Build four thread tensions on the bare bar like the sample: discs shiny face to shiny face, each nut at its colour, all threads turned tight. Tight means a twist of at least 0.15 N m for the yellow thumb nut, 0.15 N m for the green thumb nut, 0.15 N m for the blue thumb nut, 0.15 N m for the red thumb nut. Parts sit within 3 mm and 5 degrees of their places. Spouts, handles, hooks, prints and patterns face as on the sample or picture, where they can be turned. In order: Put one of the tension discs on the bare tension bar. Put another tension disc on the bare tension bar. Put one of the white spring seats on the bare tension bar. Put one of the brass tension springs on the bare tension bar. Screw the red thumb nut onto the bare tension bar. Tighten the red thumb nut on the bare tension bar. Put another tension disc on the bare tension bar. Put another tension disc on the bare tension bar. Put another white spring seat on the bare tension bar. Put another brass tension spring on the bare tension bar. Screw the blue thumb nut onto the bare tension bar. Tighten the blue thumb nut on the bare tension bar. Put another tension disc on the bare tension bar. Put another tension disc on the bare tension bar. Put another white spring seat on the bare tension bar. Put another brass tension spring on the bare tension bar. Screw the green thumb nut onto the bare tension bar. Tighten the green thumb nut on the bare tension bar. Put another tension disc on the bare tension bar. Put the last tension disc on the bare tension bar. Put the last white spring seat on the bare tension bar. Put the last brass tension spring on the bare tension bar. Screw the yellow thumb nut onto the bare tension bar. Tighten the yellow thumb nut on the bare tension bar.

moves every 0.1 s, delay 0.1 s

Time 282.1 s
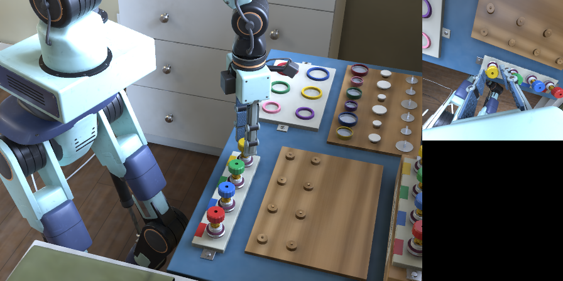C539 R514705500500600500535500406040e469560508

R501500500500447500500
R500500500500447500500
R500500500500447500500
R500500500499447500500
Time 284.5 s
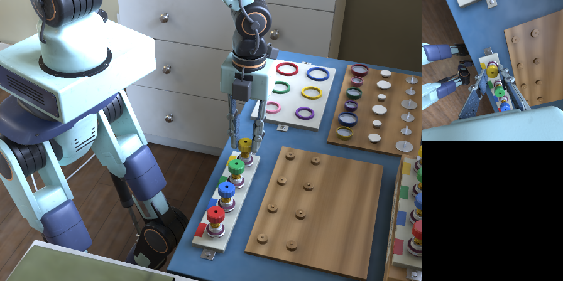C539 R514705500500600500589500454031e467562500

R501501501500553500500
R501501501500552500500
R501501501500552500500
R502501501500552500500
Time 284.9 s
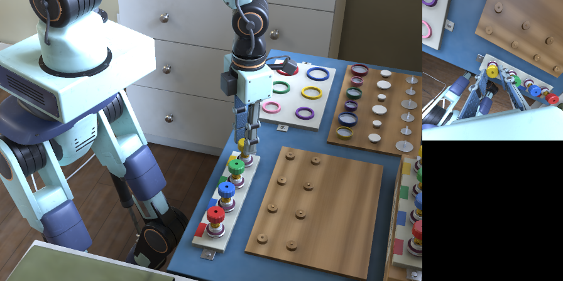C539 R514705500500600500529500404031e469561507

R502501501500552500500
R502501500501552499500
R501502500500552499500
R501502500500553500500
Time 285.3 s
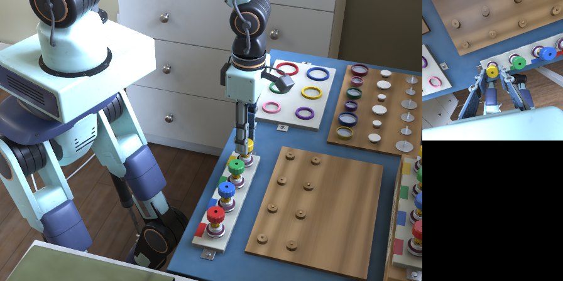C539 R514705501500600500452500412031e471560513

R501502500501552500500
R501502500500552500500
R501502499500552500500
R500502499500552500500
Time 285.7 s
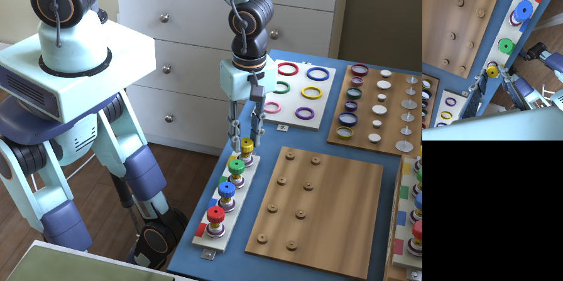C539 R514705501500600500404500474031e473560520

R500502499500552500500
R500502499500553500500
R500502499500552500500
R499502500500552500500
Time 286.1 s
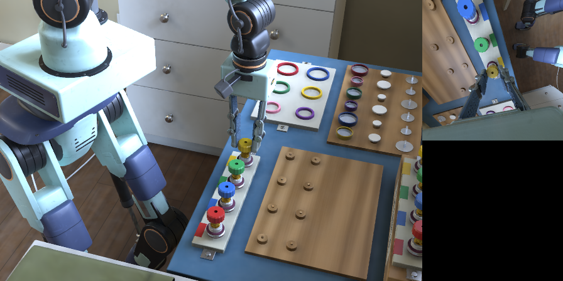C539 R515705501500600501414500550031e476561526

R499502500500553500500
R499502500500552501500
R499502500500552501500
R498502500500552501500
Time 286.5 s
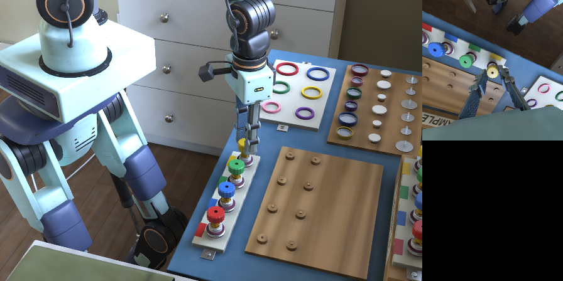C539 R515705500501600500477500597031e478562532

R498502501500548501500
R498502501500530501500
R498502501500510501500
hold
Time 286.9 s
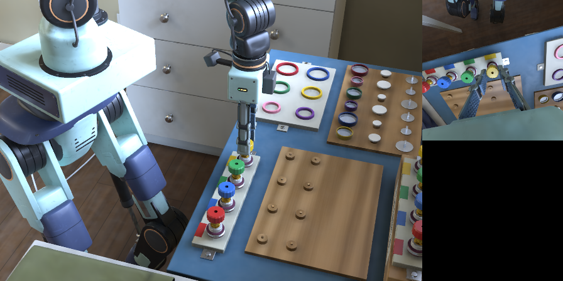C539 R515705500501600500532500595031e480564539

hold
R500500500500500500500
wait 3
R499501501500496500510
R498502501500491501509
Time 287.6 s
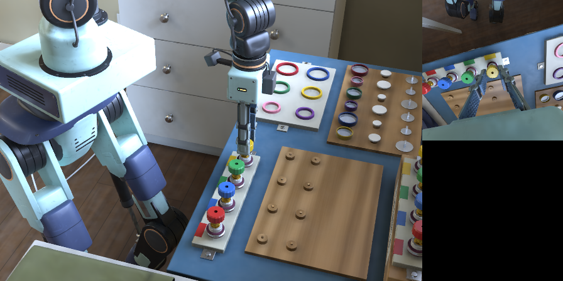C539 R515705500501600500533500595031e480564539

R498502501500480501500
R500501500500468500500
R500500500500457500500
R500500500500450500500
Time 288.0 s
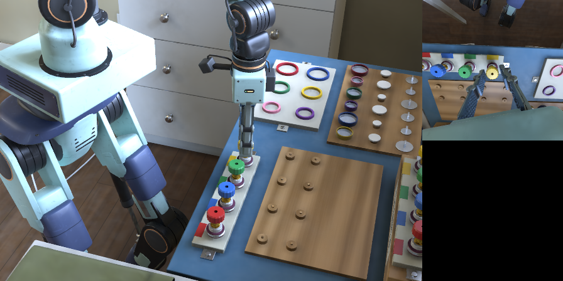C539 R514706500500600500495500600040e480564536

R500500500500448500500
R500499500500447500500
R501499499500447500500
R500500500500447500500
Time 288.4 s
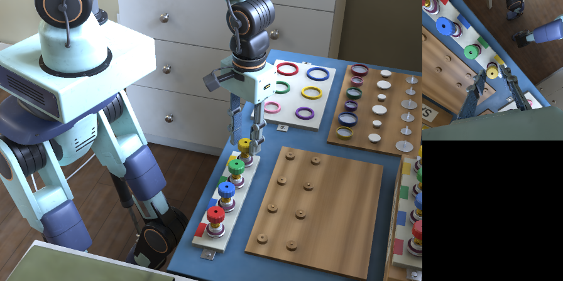C539 R514706500500600500425500566040e477562529

R500500500500447500500
R500500500500447500500
R501500500500448500500
R500500500500447500500
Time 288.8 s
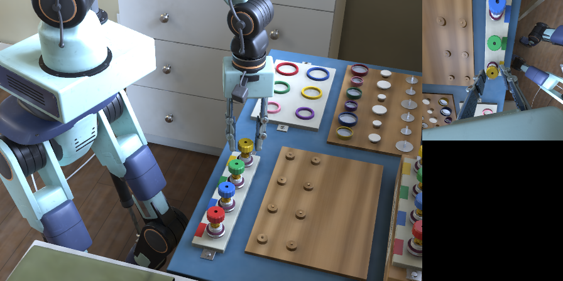C539 R515706500500600500400500490040e475561523

R500500500500447500500
R500500500500447500500
R500500500500447500500
R500500500500447500500
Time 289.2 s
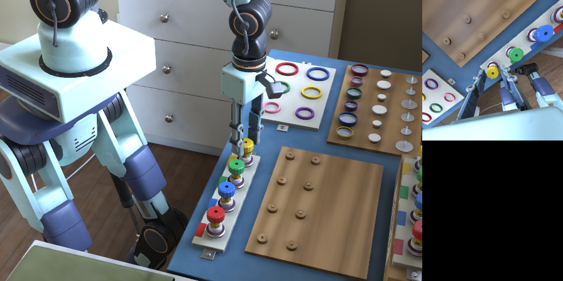C539 R515706500500600500439500421040e472560516

R500500500500448500500
R500500499500447500500
R500500500499447500500
R500500500499447500500
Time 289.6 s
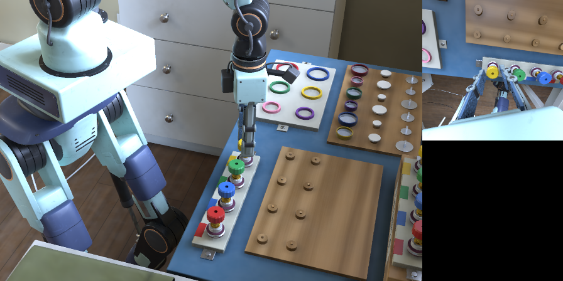C539 R515706500500600500515500401040e470561509

R500500500500447500500
R500500499500447500500
R500500500500447500500
R500500501500447500500
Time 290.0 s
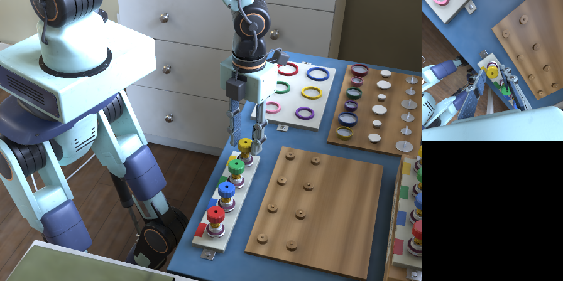C539 R515706500500600500583500444040e468561503

R500500500499447500500
R500500499499447500500
R500500500500447500500
R500500500500448500500
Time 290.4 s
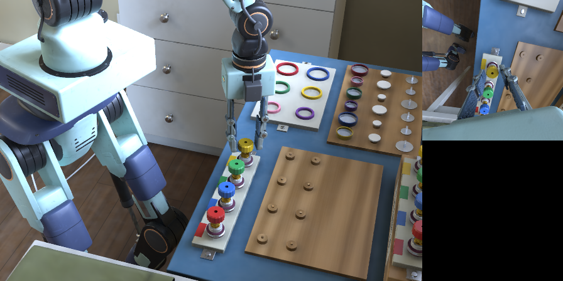C539 R514706500500600500598500522040e465563495

R500500500500448500500
R500500500500449500500
R501500499499457500500
R500500500500468500481
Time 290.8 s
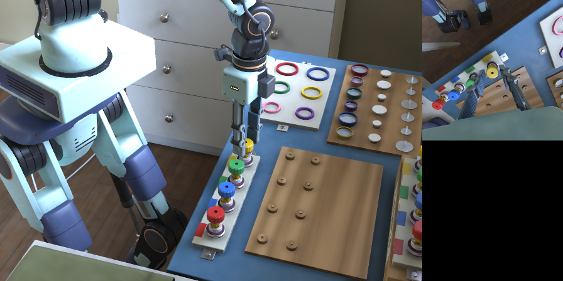C539 R514706500500600500554500584040e462566487

R500500500500484500500
R500500500500499500500
R500500500500515500500
R500500500500528500500
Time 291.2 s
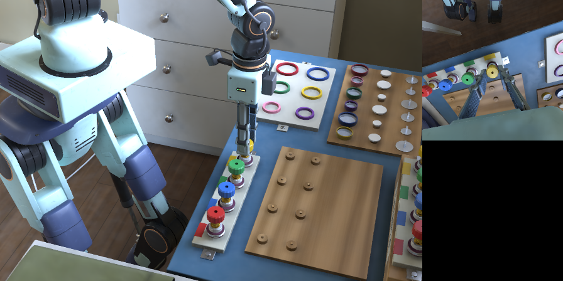C539 R515706500500600500539500592031e462568484

R500500500500540500500
R500500500501549500500
R500501501501551500500
R500501501500552500500
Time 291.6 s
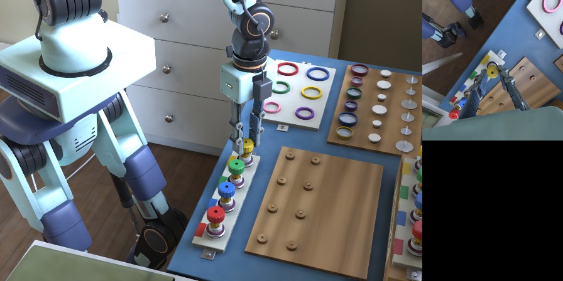C539 R514706500500600500587500550030e464565490

R500501501500552500500
R500501501500552500500
R501501501501552499500
R501501501501552499500
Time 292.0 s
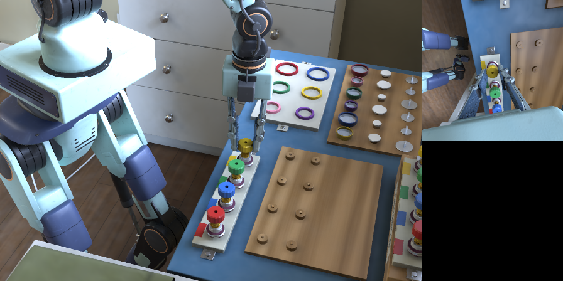C539 R514706500500600500596500473030e466563498

R501501501500552500500
R501501501500552500500
R502501501500552500500
R502501501500552500500
